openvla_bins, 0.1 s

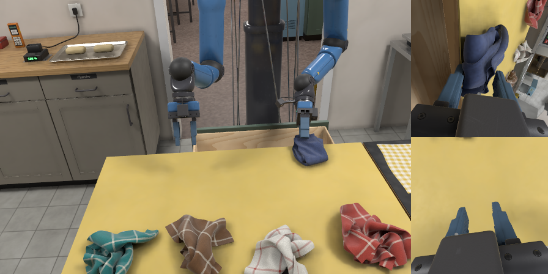R -61 14 1147, 6 100 5, -100 5 5, 40. L 340 5 1273, -11 90 -41, -16 -42 -89, 48. Base. Camera 1547, -7 -84 -54

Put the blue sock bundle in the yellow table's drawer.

128 128 128 128 128 128 109 128 129 129 128 128 128 127 128 128 128
